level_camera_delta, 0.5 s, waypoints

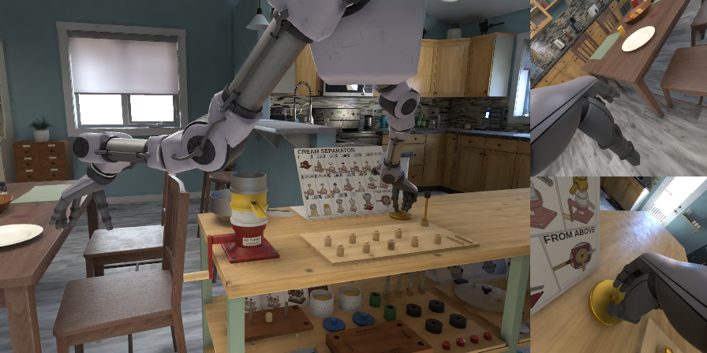R 547 404 1426, 0 100 0, 85 0 53, 32, tips 15 24 124, 23 71 125, 5 70 125, -11 40 66, -27 38 59. L -443 295 885, 0 100 0, 97 0 -23, 96, tips 15 12 123, 26 -105 124, 5 -106 125, -16 -106 122, -40 -102 103. Base. Camera 1241, 0 19 98, 100 0 0

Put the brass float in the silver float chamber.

R500507499500500500492t500506500i499494500m500495500r500500499l500500500 L500500500 B500500500
